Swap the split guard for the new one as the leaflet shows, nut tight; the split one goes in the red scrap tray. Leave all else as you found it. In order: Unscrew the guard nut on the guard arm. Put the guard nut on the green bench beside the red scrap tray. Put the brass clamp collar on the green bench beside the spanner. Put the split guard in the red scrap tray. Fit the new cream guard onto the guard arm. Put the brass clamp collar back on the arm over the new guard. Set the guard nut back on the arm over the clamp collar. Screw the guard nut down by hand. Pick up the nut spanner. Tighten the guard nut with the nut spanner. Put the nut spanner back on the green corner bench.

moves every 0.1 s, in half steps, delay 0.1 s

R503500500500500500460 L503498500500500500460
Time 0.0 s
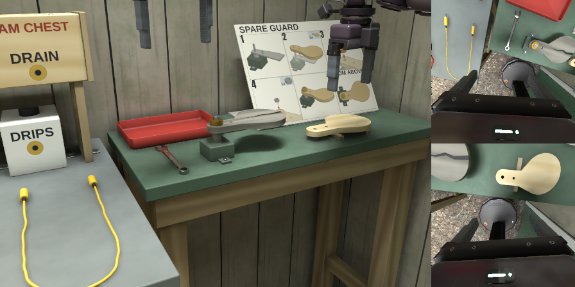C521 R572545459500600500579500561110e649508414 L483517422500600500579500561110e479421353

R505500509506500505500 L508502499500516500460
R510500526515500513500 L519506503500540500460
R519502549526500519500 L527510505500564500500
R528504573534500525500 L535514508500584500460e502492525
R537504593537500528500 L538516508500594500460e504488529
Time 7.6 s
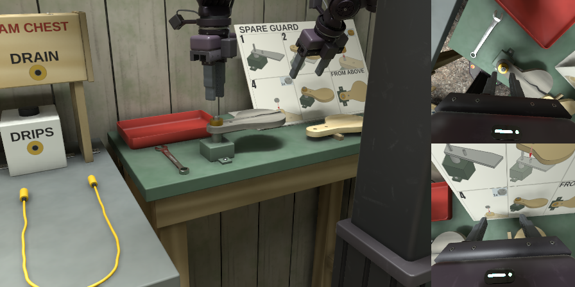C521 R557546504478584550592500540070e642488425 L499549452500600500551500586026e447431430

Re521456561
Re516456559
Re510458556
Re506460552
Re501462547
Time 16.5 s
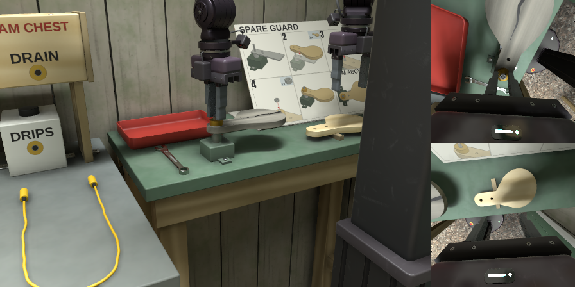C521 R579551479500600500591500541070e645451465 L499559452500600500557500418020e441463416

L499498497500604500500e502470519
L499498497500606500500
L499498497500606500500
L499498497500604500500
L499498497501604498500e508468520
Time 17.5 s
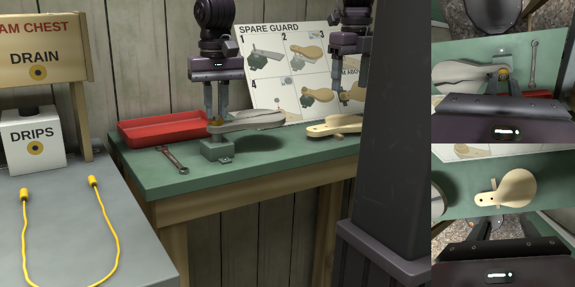C521 R579551479500600500591500541070e645451465 L499559452500600500401500485020e444447426

L499498497500604500500e510480512
L499500497501604498500e505492504
L497500496501604498500e500498500
L497498496500606500500e497506496
L499498497500606500500e502502501
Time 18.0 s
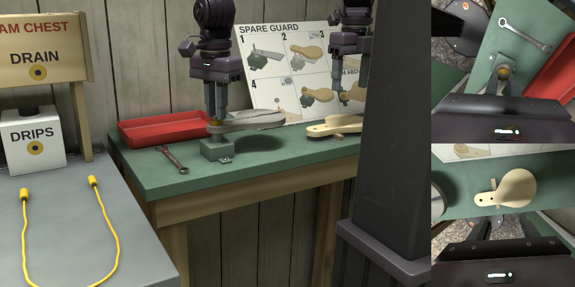C521 R579551479500600500591500541070e645451465 L499559452500600500434500575020e446442429

L499500497500604500500e504498502
L501498498500604500500e502500501
L499498497500604500500e503494504
L499500497500606500500
L499498497500598500500
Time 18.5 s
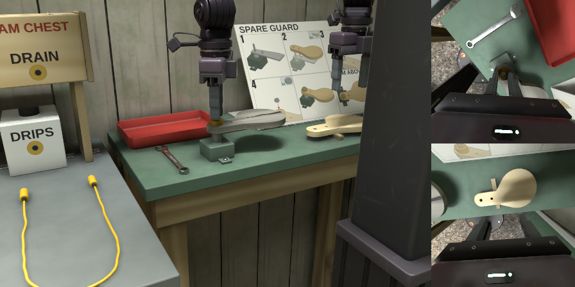C521 R579551479500600500591500541070e645451465 L499559452500600500528500596020e447442430

L499498497500560500500
L499498497500520500500
hold
L499500497501500498480
L499500497
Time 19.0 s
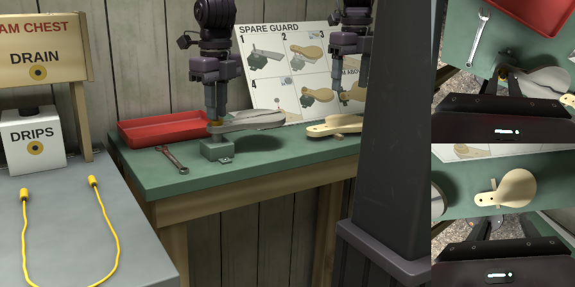C521 R579551479500600500591500541070e645451465 L499559452500600500569500572020e449438432

L499498497500498500500
L499498497
hold
hold
hold
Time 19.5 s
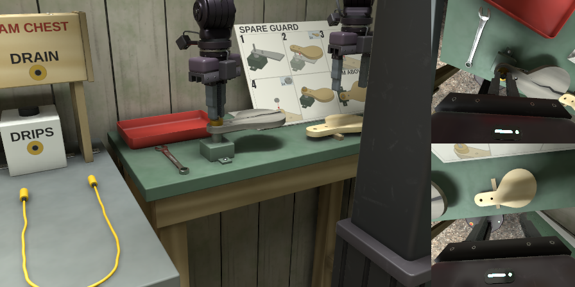C521 R579551479500600500591500541070e645451465 L499559452500600500568500573012e449438432

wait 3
L497502496
L497504496
hold
hold
L497504496500456500500
L497504496500412500500
L497504496500396500500
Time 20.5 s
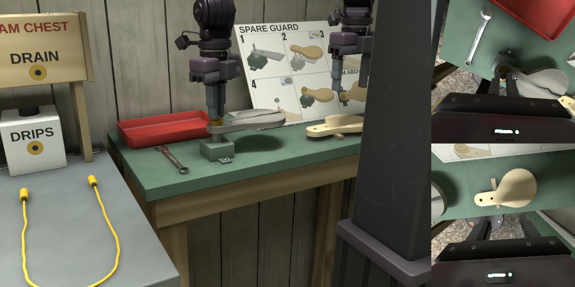C521 R579551479500600500591500541070e645451465 L499559452500600500558500581012e448439431

L497504496500394500500
L497504496500394500500
L497504496500392500500
L497504496500392500500
L497504496500394500500
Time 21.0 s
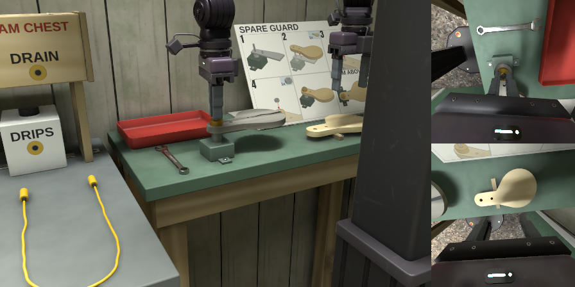C521 R579551479500600500591500541070e645451465 L499559452500600500454500589012e442450424

L497504496500394500500
L497504496500394500500
L497504496500394500500
L497504496500392500500
L497504496500394500500
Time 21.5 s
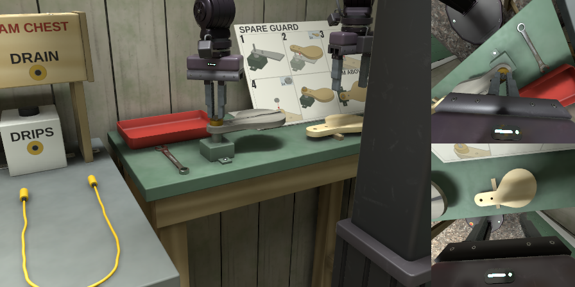C521 R579551479500600500591500541070e645451465 L499559452500600500402500519012e441457420

L497504496500394500500e500522487
L497504496500394500500
L497504496500394500500
L497504496500394500500
L497504496500394500500
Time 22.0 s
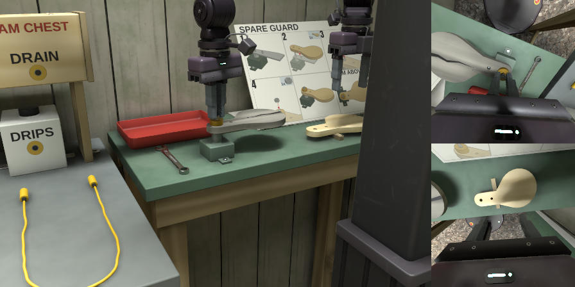C521 R579551479500600500591500541070e645451465 L499559452500600500439500420012e440466414

L497504496500392500500e504514493
L497504496500394500500e503504499
L497504496500394500500e503500504
L497504496500394500500e502502501
L497504496500394500500e501498503
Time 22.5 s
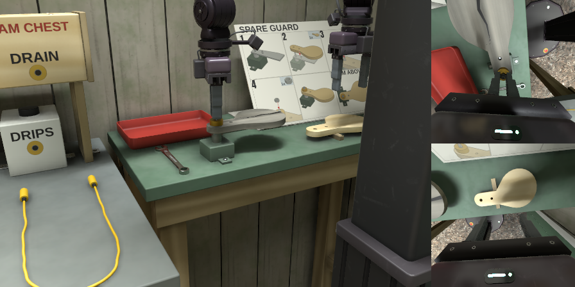C521 R579551479500600500591500541070e645451465 L499559452500600501525500403012e440467413

L497504496500394500500e502500501
L497504496500394500500e502502501
L497504496500400500510e502500501
L497504496500438500508
hold
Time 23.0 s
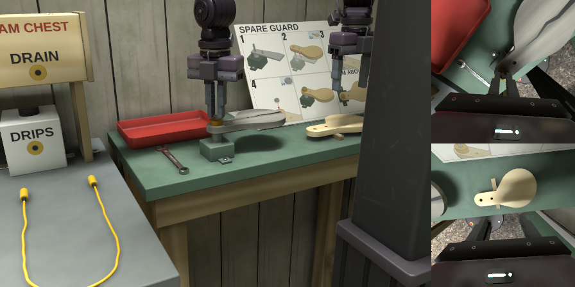C521 R579551479500600500591500541070e645451465 L499559452500600500595500468012e441467413

L499502497500496500500
L499498497500506500500
R499498497 L500498496500544500500
L499498497500586500500
L499498497500602500500e499472520
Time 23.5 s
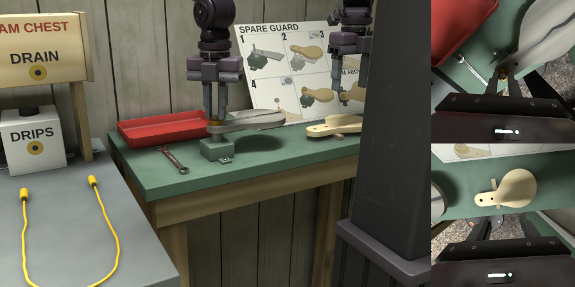C521 R579551479500600500591500541070e645451465 L499560452500600500593500463020e441467414

L499498497500604500500
L499498497500604500500
L499500497500606500500
L499500497500606500500e504470520
L499498497500604500500
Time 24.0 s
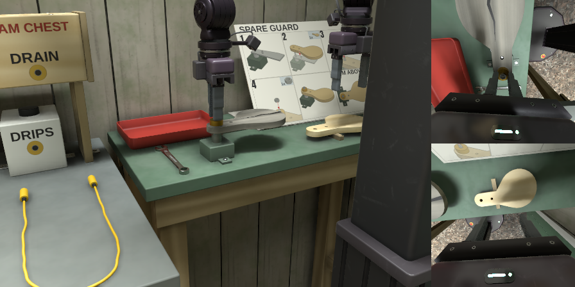C521 R579551479500600500591500541070e645451466 L499560452500600500520500402020e441460418

L499498497500604500500
L499500497500606500500
L499498497500604500500e511466523
L499498497500604500500
L499498497500604500500
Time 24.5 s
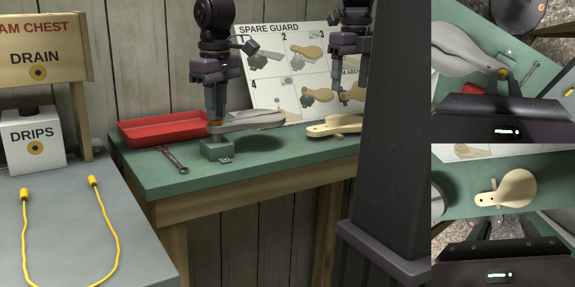C521 R579551479500600500591500541070e645451466 L499560452500600500428500431020e442452424

L499498497500604500500
L499498497500606500500
L499500497500606500500
L499500497500604500500e510480512
L499498497500604500500e503492504
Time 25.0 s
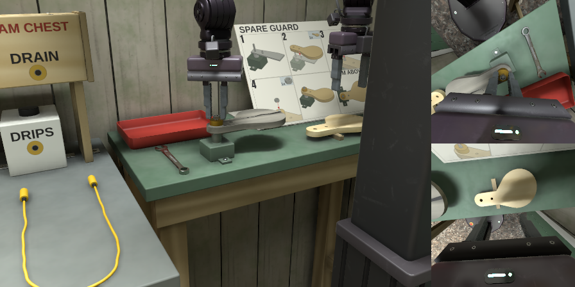C521 R579551479500600500591500541070e645451465 L499560452499600500403499525020e446443429

L499498497500604500500e498500499
L499500497498604499500e500502500
L499500497498606499500e500502500
L499498497500606500500e502498501
L499498497500604500500e500500500
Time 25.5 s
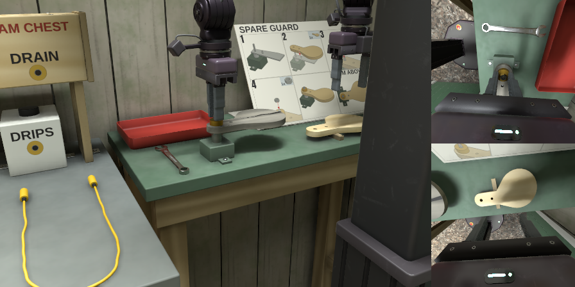C521 R579551479500600500591500541070e645451466 L499560452500600500469500595020e446443429

L499500497500604500500
L499500497500604500500
L499498497500598500500
L499498497500560500500
L499498497501520498500
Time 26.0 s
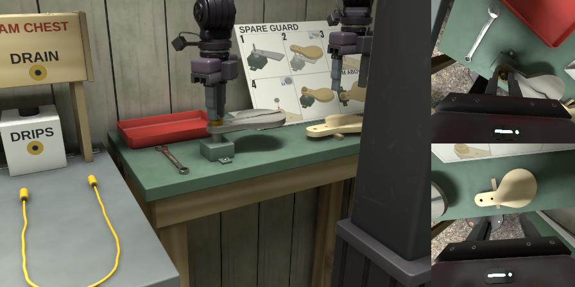C521 R579551479500600500591500541070e645451466 L499560452500600500566500575020e450437432

hold
L497500496500500500480
hold
hold
hold
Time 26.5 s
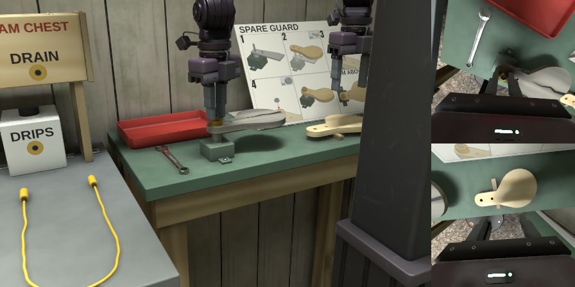C521 R579551479500600500591500541070e645451466 L499560452500600500569500573017e450437432

hold
hold
hold
hold
L497498496500456500500
L497498496500410500500
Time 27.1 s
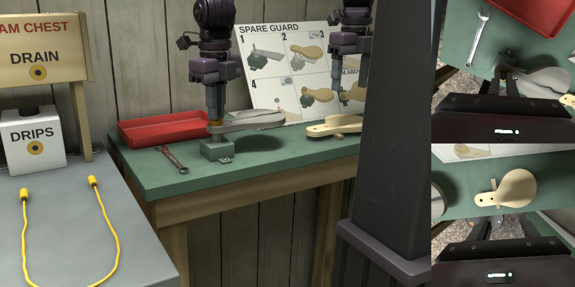C521 R579551479500600500591500541070e645451466 L499560452500600500565500576012e450437432

L497498496500396500500
L497498496500396500500
L497498496500396500500
L497498496500394500500
L497498496500394500500
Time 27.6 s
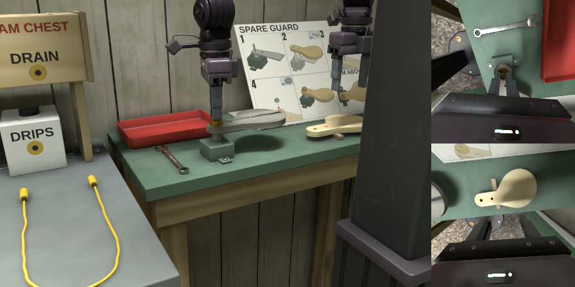C521 R579551479500600500591500541070e645451466 L499559452500600500472500596012e444446427

L497498496500396500500
L497498496500396500500
L497498496500396500500
L497498496500394500500
L497498496500394500500
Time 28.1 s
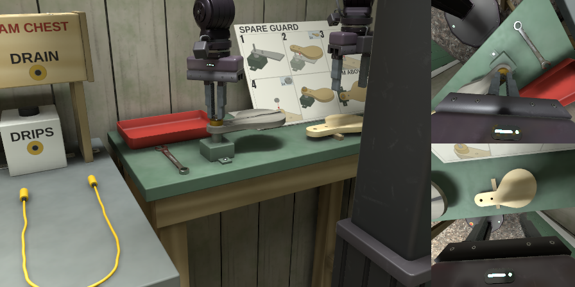C521 R579551479500600500591500541070e645451465 L499559452501600500404500528012e441455421

L497498496500396500500
L497498496500396500500
L497498496499394502500e503522490
L497498496499394502500
L497498496500396500500
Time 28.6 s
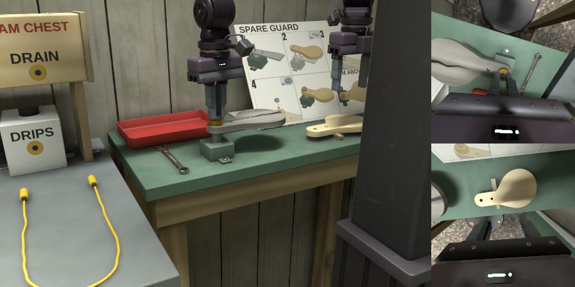C521 R579551479500600500591500541070e645451466 L499559452500600500426500433012e440463416

L497498496500396500500
L497498496500396500500e504510497
L497498496500396500500e503500504
L497498496500396500500e504502502
L497498496500394500500e504500502
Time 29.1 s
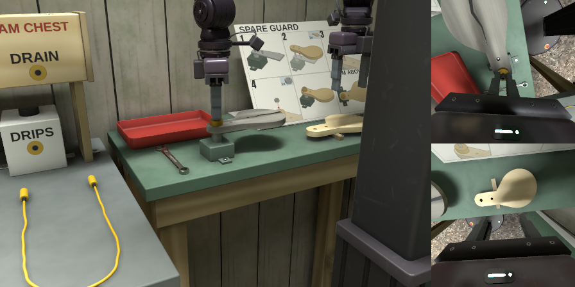C521 R579551479500600500591500541070e645451466 L499559452500600501526501403012e440467413

L497498496500396500500e503500504
L497498496500396500500e502498505
L497498496500394500500e503500504
L497498496500402500510e502496505
L498498495500440500508
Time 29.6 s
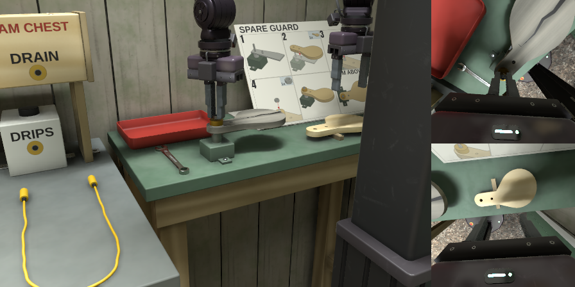C521 R579551479500600500591500541070e645451466 L499559452500600501592500461012e440467413

hold
hold
hold
hold
L500500500500508500500
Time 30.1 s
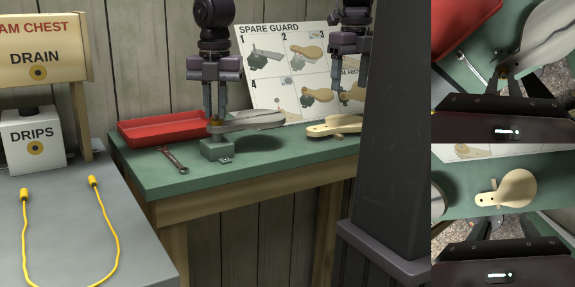C521 R578551479500600500591500541070e645451466 L499559452500600500597500477020e440467413

L500500500500544500500
L501498498500584500500e500474518
L499498497500602500500
L499498497500604500500
L500500496500604500500
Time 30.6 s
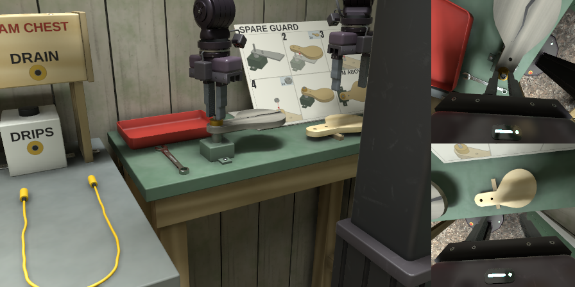C521 R579551479500600500591500541070e645451465 L499559452500600500565500424020e440463416

L499498497500606500500
L499498497500606500500e506468521
L499498497500606500500
L499498497500604500500
L499500497500604500500
